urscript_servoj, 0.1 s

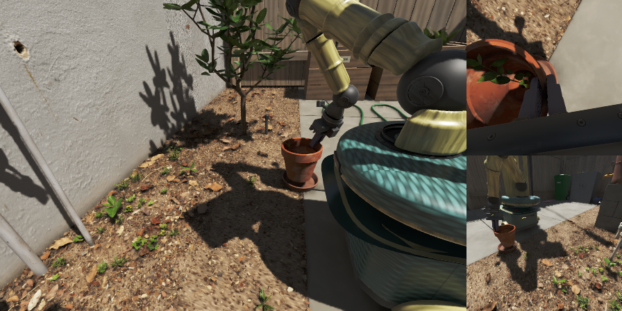R joints 45 60 -35 138 131 51 34, 198 -360 174, 28 -26 -92, -75 -66 -4, 10. Torso joints 72. Camera 312 455 586, 24 -83 -51, -97 -24 -6
servoj([0.7936, 1.0429, -0.6176, 2.4170, 2.2882, 0.8897, 0.6018])
rq_move(231)
set_torso([0.072])

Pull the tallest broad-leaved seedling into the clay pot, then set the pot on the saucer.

servoj([0.8264, 1.0435, -0.6167, 2.4144, 2.2644, 0.9046, 0.6096])
rq_move(255)
